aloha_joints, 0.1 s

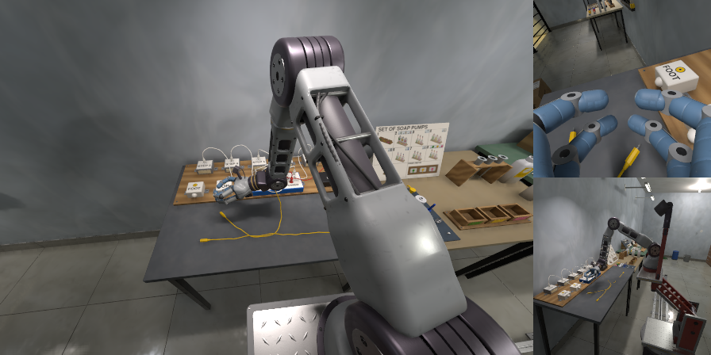R joints -12 56 114 -76 -66 111, 712 332 143, 9 93 -37, 97 -17 -18, 22, tips 18 -19 131, 18 19 130, -18 13 146, -18 -13 147. Torso joints 517. Base. Head -6 45. Camera 231 182 692, 71 -7 -70, -10 -100 0
[-0.209, 0.985, 1.983, -1.334, -1.148, 1.945, 0.18, 0.018, -0.019, 0.131, 0.018, 0.019, 0.130, -0.018, 0.013, 0.146, -0.018, -0.013, 0.147, 0.517, 0.000, 0.000, 0.000, -0.100, 0.780]

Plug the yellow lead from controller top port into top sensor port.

[-0.241, 0.997, 2.060, -1.103, -1.171, 1.864, 0.18, 0.018, -0.019, 0.131, 0.018, 0.020, 0.131, -0.018, 0.014, 0.145, -0.018, -0.013, 0.147, 0.517, 0.000, 0.000, 0.000, -0.101, 0.780]
